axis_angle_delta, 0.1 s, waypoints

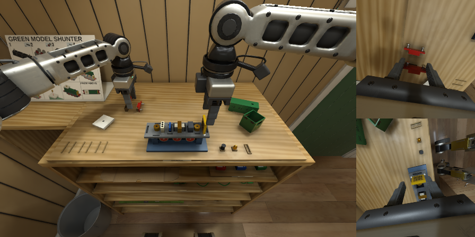R 395 -85 142, 1 0 -100, -100 0 -1, 54. L 559 193 59, 0 4 -100, -100 -1 0, 55. Base. Head 0 45. Camera 121 1 394, 71 0 -71, 0 -100 0

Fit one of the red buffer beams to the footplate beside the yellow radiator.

right position: 4.6 -5.6 -1.1; rotation: 0.00 0.01 -1.00 4.9
left position: -3.8 -6.8 3.1; rotation: -1.00 -0.03 0.04 0.5; gripper: 5.0
base: 0.0 0.0 0.0
head: 0.2 0.0
